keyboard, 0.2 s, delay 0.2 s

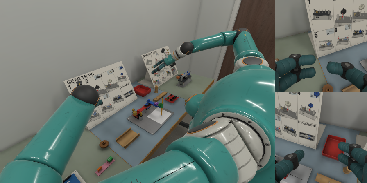R 110 352 878, -72 64 26, 33 -1 94, 60, tips 0 -39 145, 12 38 147, -12 38 147. L -224 358 478, -33 65 68, 90 0 44, 17, tips 0 18 129, 12 -17 131, -12 -16 130. Base. Camera 589, -1 51 86, 100 2 0

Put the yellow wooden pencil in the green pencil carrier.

esc
